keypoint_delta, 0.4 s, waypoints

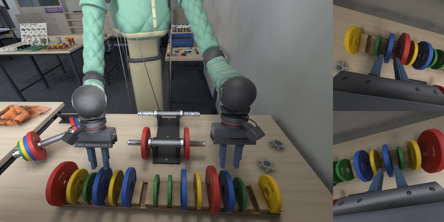R -224 420 291, -2 94 -34, -100 0 5, 29. L 172 402 275, -1 94 -34, -100 1 5, 29. Base. Camera 1365, -2 59 80, 100 3 0

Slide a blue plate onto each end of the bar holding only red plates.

R499535487 L500540486499499499499500499 B500500500
